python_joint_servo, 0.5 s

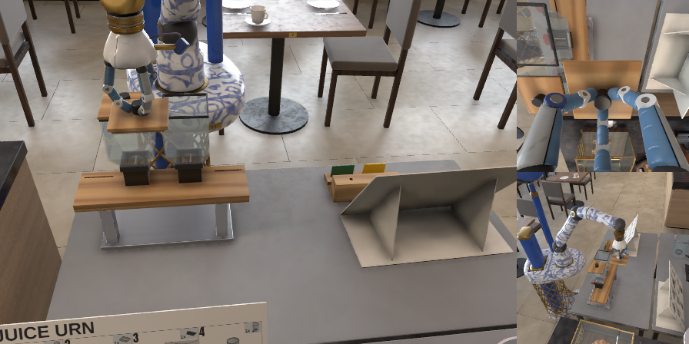R joints -4 30 -45 71 21 86 8, 521 -203 448, 1 0 -100, 70 -72 1, 19, tips 0 -18 145, 15 9 145, -16 9 145. Torso joints 588. Base. Camera 1302 -311 891, -71 33 -62, 40 92 3
arm.servo_j([-0.072, 0.523, -0.779, 1.248, 0.361, 1.501, 0.138])
arm.gripper.move(0.019)
arm.move_thumb(0.000, -0.018, 0.145)
arm.move_index(0.015, 0.009, 0.145)
arm.move_middle(-0.016, 0.009, 0.145)
torso.move(0.588)
base.move(0.000, 0.000, 0.000)

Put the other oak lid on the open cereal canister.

arm.servo_j([-0.072, 0.521, -0.779, 1.248, 0.361, 1.500, 0.138])
arm.gripper.move(0.005)
arm.move_thumb(0.000, -0.001, 0.135)
arm.move_index(-0.008, -0.004, 0.131)
arm.move_middle(0.006, -0.003, 0.130)
base.move(-0.064, 0.052, 0.003)
